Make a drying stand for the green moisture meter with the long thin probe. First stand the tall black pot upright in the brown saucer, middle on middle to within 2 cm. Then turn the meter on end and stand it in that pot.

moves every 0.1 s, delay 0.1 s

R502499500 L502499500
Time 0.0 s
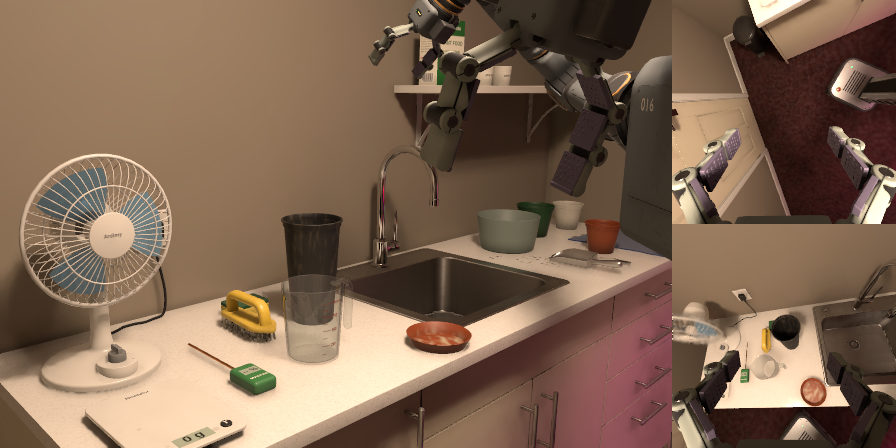C512 R526490564446573542575519563106e615496571 L530515360472596510587521544106e612490316

R497504500500499499500
R491511501501498498500
R481523503501495496500
R472533504502493495500 L501500499
R464543505502491494500
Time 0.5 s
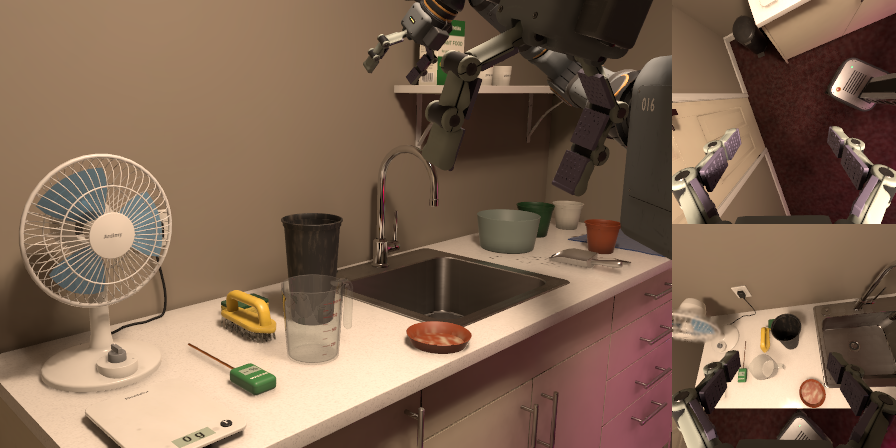C512 R522495565447574541574517566106e616494571 L531515360472596510587521544106e613489317

R461549506503490494500
R462552507503489494500
R464554507503488494500
R466555508503488495500
R468557509503488495500
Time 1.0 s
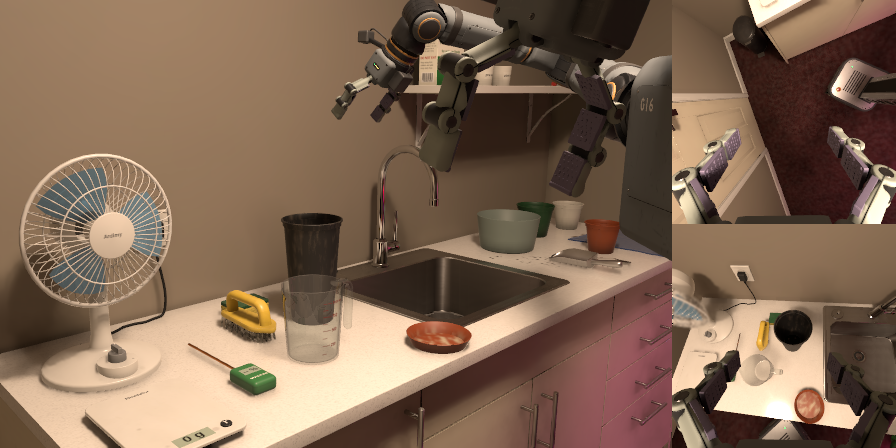C512 R506516568448577537565507576106e613486569 L530515360472596510587521544106e613490317

R469558509502488496500
R470559510502488496500
R472559510503487496500
R473559510503487496500
R475559510503487497500
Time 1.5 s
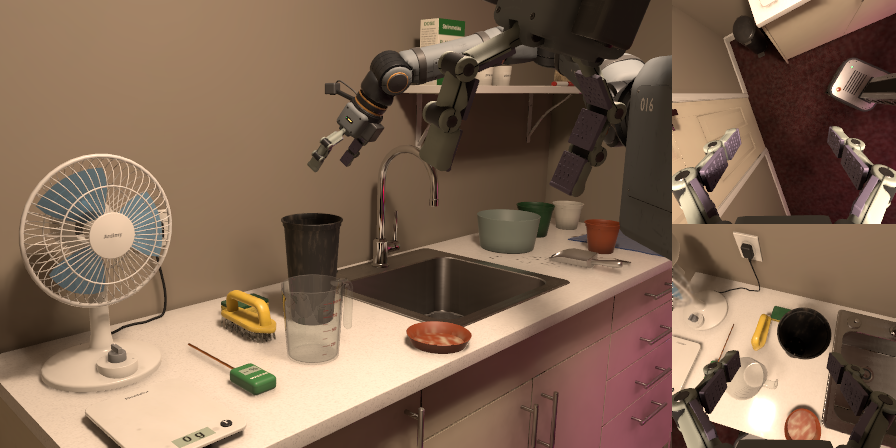C512 R493540572448580531551500586106e603476564 L530515360472596510587521544106e612490317

R477558509503488497500
R480551508503489498500
R484541506503491499500
R490527504502494500500
R496514501
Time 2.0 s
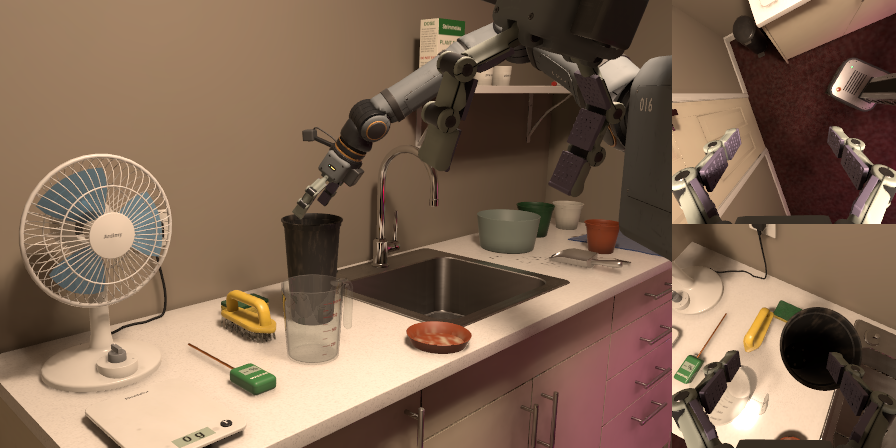C512 R484562576447581526537494593106e585473557 L530515360472596510587521544106e612490316

hold
hold
hold
hold
R501499500
hold
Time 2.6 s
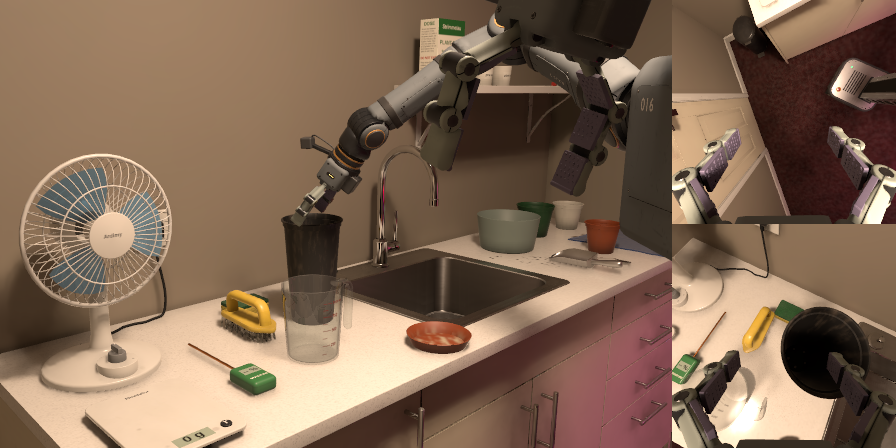C512 R483564576447581526536494593106e582474556 L530515360472596510587521544106e612490316

R500503501
R497509502501500499477
R495516503
R492520504501500499460
R492520503500500500460
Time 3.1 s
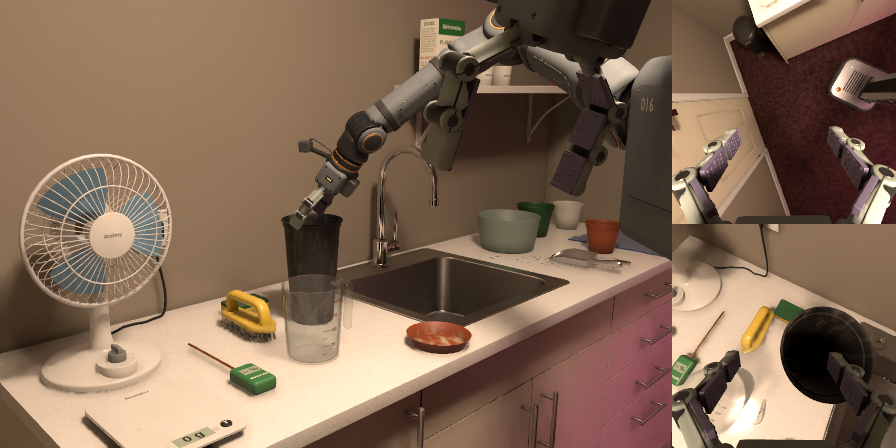C512 R482567576447581526536493593106e579475555 L530515360472596510587521544106e613490317

R493518503500500500460
R496512503500500501468
hold
hold
R502499499500500500460
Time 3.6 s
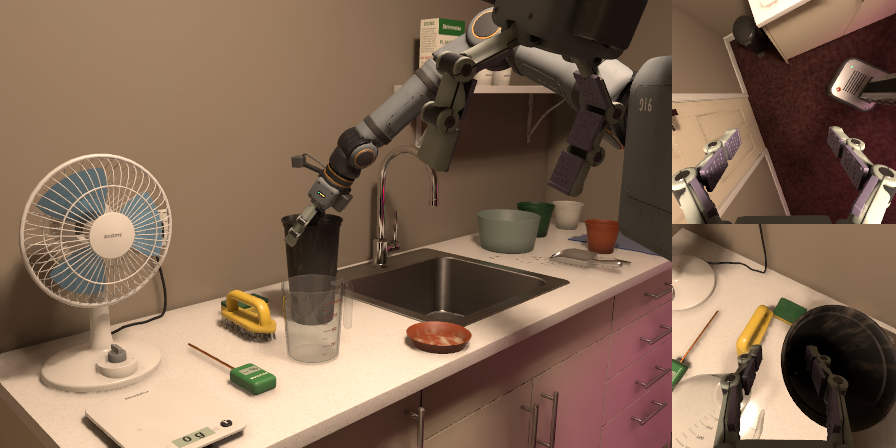C512 R478574578447581526536493593058e572477552 L530515360472596510587521544106e612490316

R502499499500500500460
R502499499500500500460
R501499500500500500460
R502499500500500500471
R502499500
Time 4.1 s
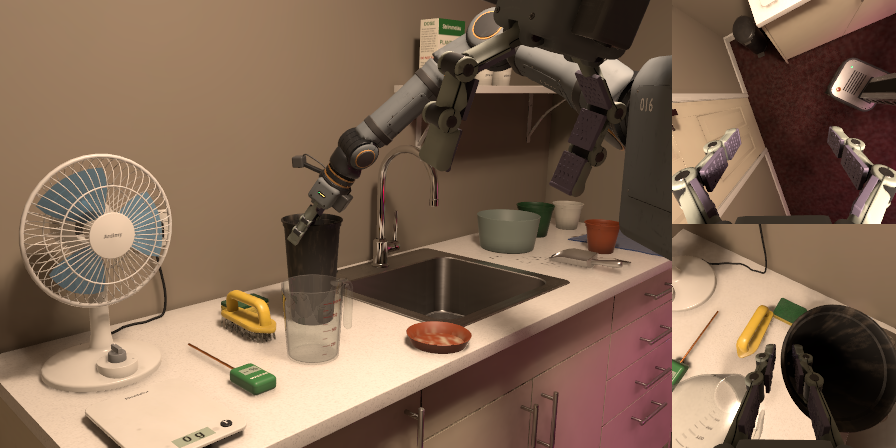C512 R479574578447581526536493593015e572477552 L530515360472596510587521544106e612490316

hold
hold
hold
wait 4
R503498500
hold
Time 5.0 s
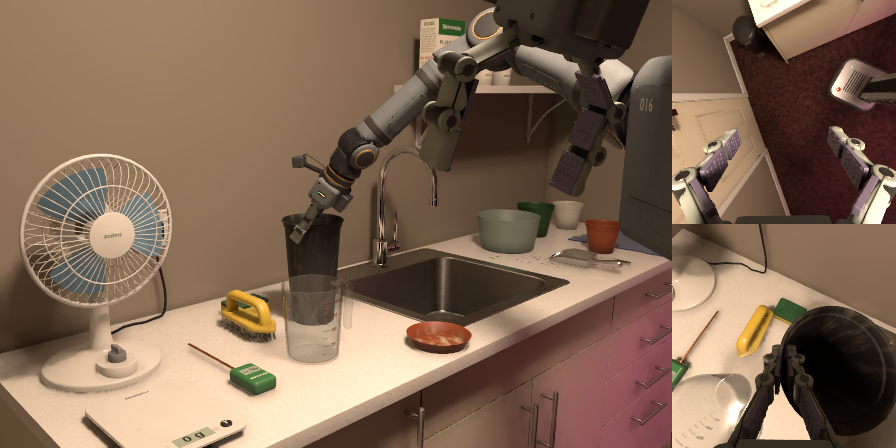C512 R479574578447581526536493593005e572477552 L530515360472596510587521544106e612490316

hold
hold
R502497499
R502488499
R503479499500501500500
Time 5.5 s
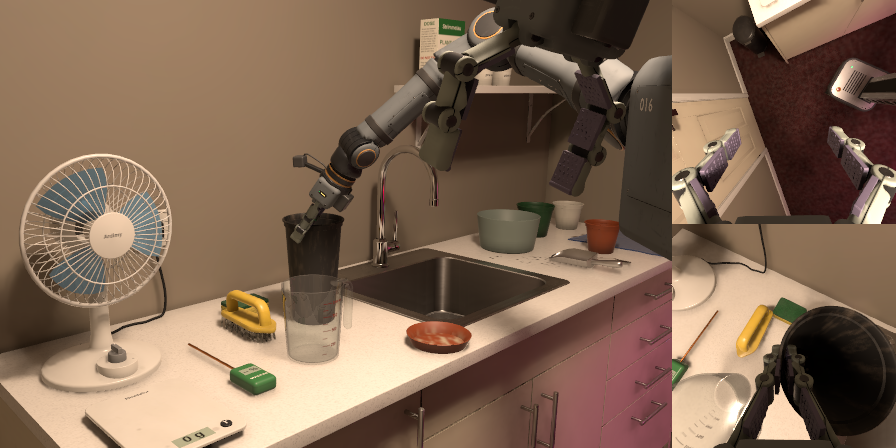C512 R479574578447581526536493593005e572477552 L530515360472596510587521544106e612490316

R506473499500507500500
R512473498500514500500
R520477496500520500500
R527482494500523500500
R535488491500525500500
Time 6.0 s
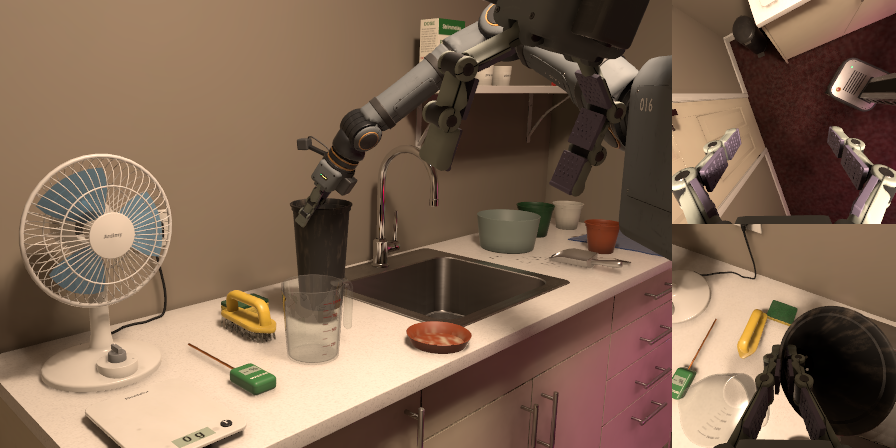C512 R483564577452581533549494587005e577473553 L530515360472596510587521544106e612490316

R540491490501525500500
R545494488501526500500
R549495485501526500500
R553496480500526500500
R556495474500525500500
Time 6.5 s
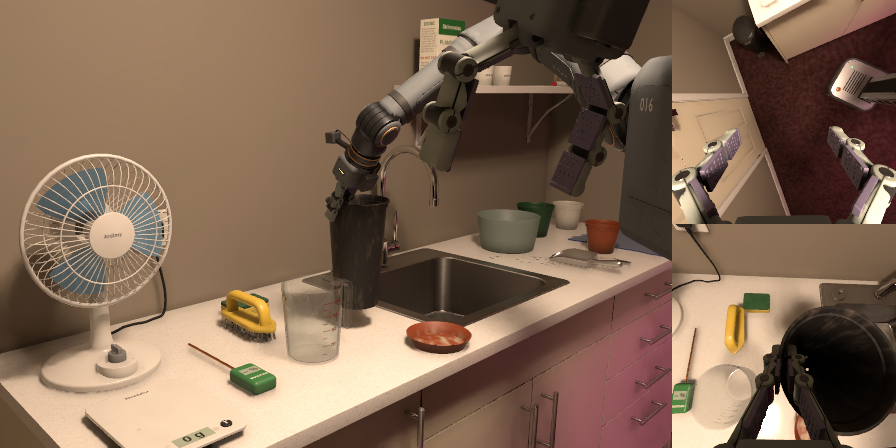C512 R499561572466580549577494564005e585469555 L530515360472596510587520544106e612490317

R559495469500525499500
R561495466500525499500
R562497468500525499500
R561499471500524499500
R552504479500521499500
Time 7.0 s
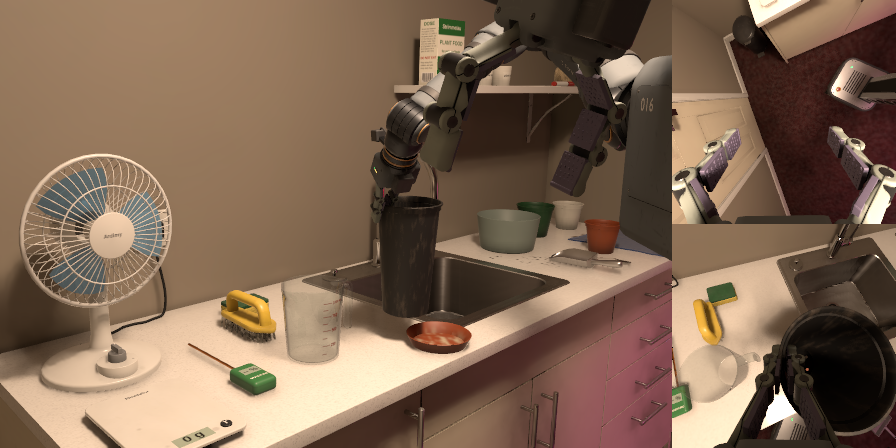C512 R523559560484580557594494534005e592468557 L530515359472596510587520544106e613490317

R541507486500517499500
R525507493
hold
hold
hold
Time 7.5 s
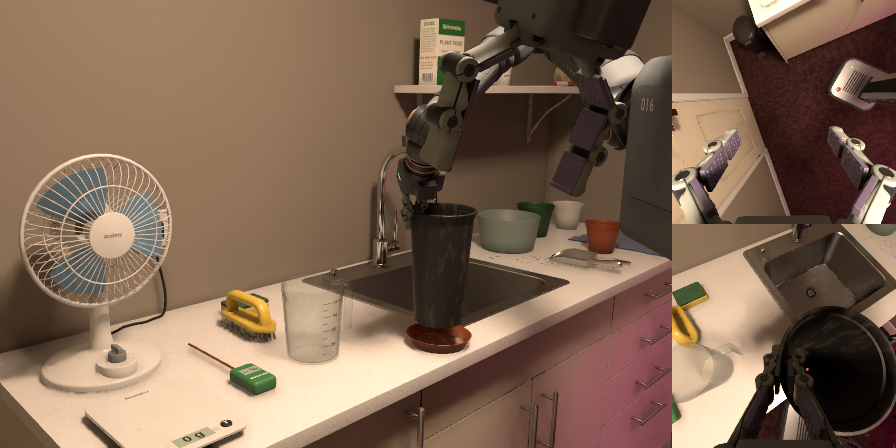C512 R535562555495580559598494516005e594469558 L530515360472596510587521544106e613490317

hold
hold
R504508503499501500500
R505518505498501500500
R505525505
R504526504
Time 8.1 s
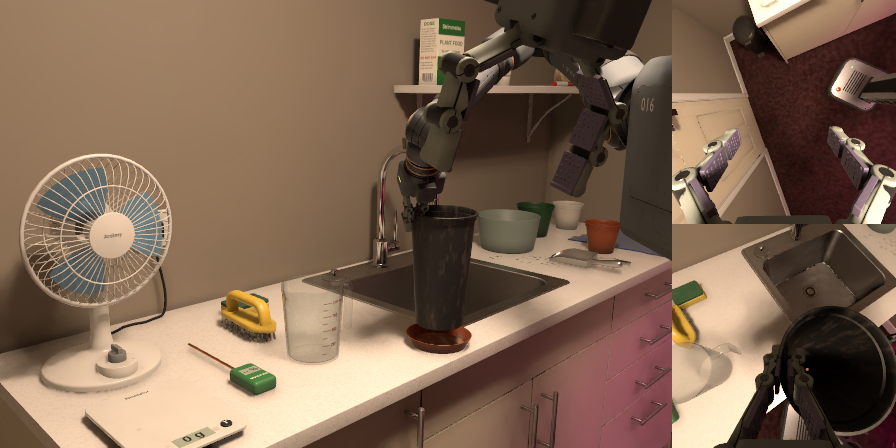C512 R536564555496581559599494516005e594472560 L530515359472596510587521544106e612490316

R502522501
R502518499
hold
R502504499
hold
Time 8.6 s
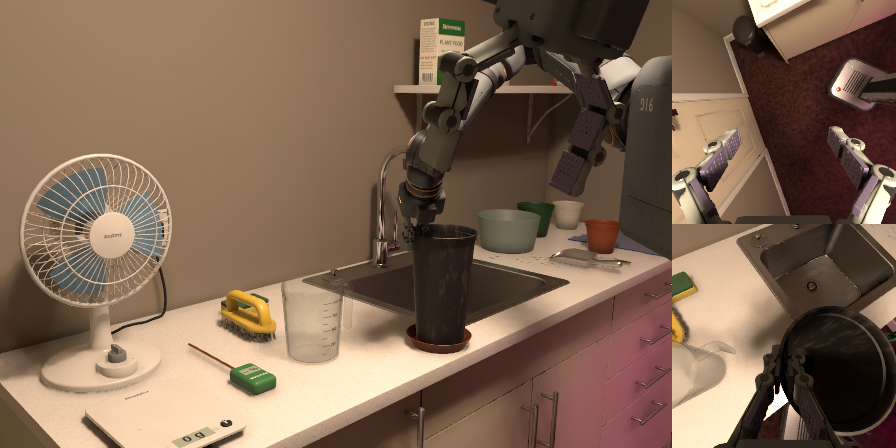C512 R536573556496581558599494516005e589474559 L530515360472596510587521544106e613490317

hold
hold
hold
R501501501500500500534
hold
